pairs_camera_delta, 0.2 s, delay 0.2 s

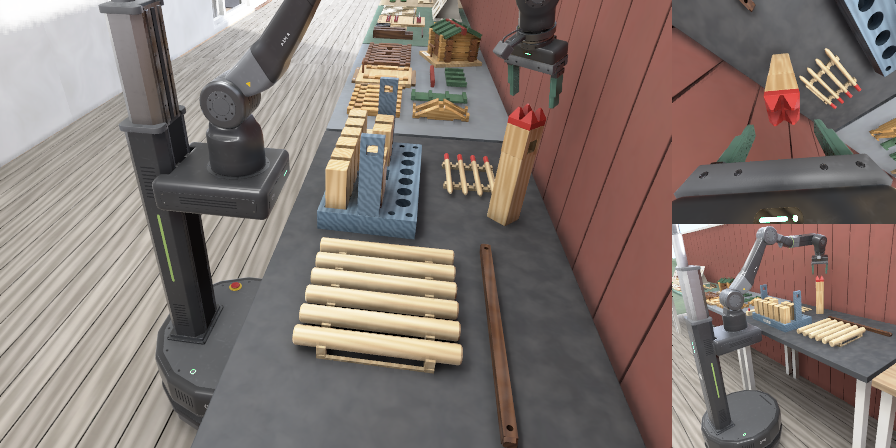R 415 -271 997, 26 67 70, -60 -46 66, 84. Base. Camera 1454, 1 -83 -56

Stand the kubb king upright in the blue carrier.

position x=+1 y=+34 z=+23 rotation rx=+0.0 ry=-0.2 rz=-0.6 | base forward=+0 left=+0 turn_left=+0.0
